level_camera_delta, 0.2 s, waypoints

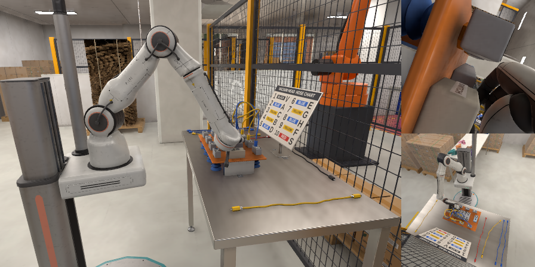R 179 359 1137, 69 28 67, -69 -4 73, 0, tips 23 51 153, 26 79 157, 9 64 89, -14 61 79, -31 59 72. Base. Camera 1368, 0 28 96, 100 1 0

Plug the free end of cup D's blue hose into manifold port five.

R500508498500500500500t504521489i505478486m500500500r500500500l501500501 B500500500
